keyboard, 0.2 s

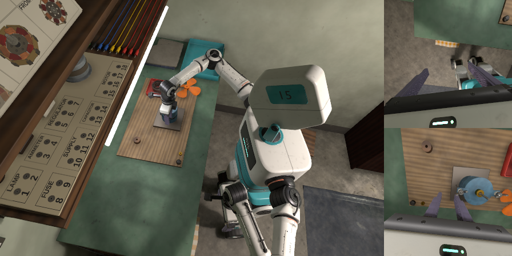R -64 1109 763, 0 100 1, 24 -1 97, 40. L 191 1023 241, 0 100 0, -9 0 100, 128. Base. Camera 2103, 5 84 54, 100 -6 0

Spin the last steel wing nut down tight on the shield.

R> a17 s1 q3 x1
